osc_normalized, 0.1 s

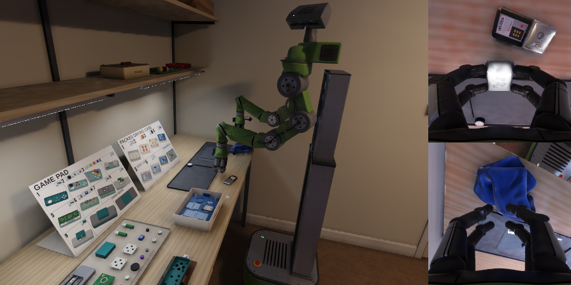R 421 -387 114, 0 0 -100, -40 91 0, 21, tips 18 -18 147, 18 18 147, -18 18 147, -18 -18 147. L 426 84 43, 0 0 -100, -5 100 0, 39, tips 18 28 131, 18 -27 130, -18 -27 130, -18 27 130. Base. Camera 82 1399 730, 27 -90 -35, -95 -30 3

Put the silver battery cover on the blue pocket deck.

[0.000, 0.000, 0.000, 0.000, 0.000, 0.000, 0.66, 0.000, 0.000, 0.000, 0.000, 0.000, 0.000, 0.000, 0.000, 0.000, 0.000, 0.000, 0.000, 0.014, 0.076, 0.005, 0.000, 0.000, 0.000, 0.62, 0.000, 0.000, 0.000, 0.000, 0.000, 0.000, 0.000, 0.000, 0.000, 0.000, 0.000, 0.000, 0.000, 0.000, 0.000]
